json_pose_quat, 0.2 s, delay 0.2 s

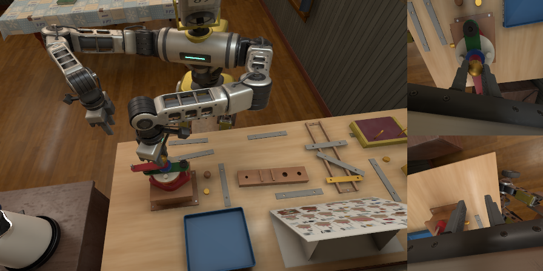R 397 -249 223, 0 0 -100, -94 -33 0, 35. L 496 -14 252, 0 1 -100, 100 -3 0, 24. Base. Camera 776 206 827, -55 -16 -82, -22 97 -4
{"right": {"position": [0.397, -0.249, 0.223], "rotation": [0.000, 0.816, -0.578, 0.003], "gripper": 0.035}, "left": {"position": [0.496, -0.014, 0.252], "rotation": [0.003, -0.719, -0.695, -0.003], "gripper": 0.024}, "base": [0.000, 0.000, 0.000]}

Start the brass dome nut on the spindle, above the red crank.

{"left": {"position": [0.496, -0.014, 0.246], "gripper": 0.000}}
